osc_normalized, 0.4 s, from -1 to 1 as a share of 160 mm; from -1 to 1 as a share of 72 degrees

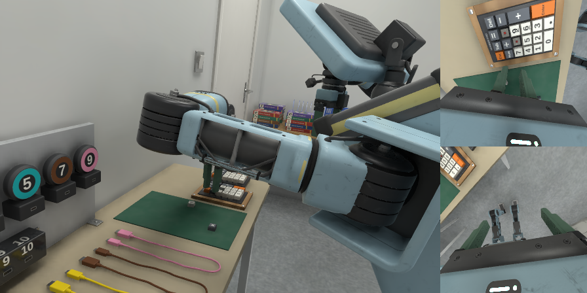R 331 -156 233, 0 0 -100, 0 -100 0, 110. L 517 117 52, 1 0 -100, -100 -2 -1, 25. Base. Camera -35 717 398, 64 -72 -27, -73 -68 10

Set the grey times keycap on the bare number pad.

[0.000, 0.000, 0.000, 0.000, 0.000, 0.000, -1.00, -0.451, 0.414, -0.017, 0.001, 0.003, -0.575, 0.55, 0.000, 0.000, 0.000]
